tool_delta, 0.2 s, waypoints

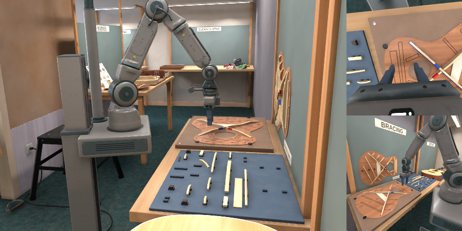R 159 378 1411, 1 100 1, 21 -1 98, 52. Base. Camera 482, -1 24 97, 100 3 0

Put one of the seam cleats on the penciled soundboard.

R515451500500500500500 B500500500
